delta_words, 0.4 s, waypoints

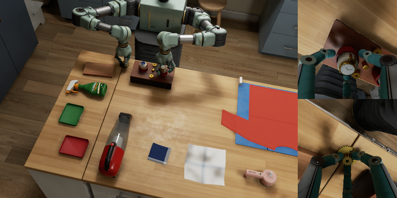R -105 1416 1329, 0 100 0, 98 0 -20, 20, tips 0 -18 147, 16 9 147, -15 9 147. L 129 1341 1207, 1 100 1, -68 1 -74, 59, tips 0 37 146, 33 -20 146, -31 -19 146. Base. Camera 1439, 3 80 59, 100 -3 0

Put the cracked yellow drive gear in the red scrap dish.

R up 50 tipaway 0 close 18t500517491i479487486m520488486 L up 40 tipaway 0 open 9t500504500i503499500m494498500 B500499500
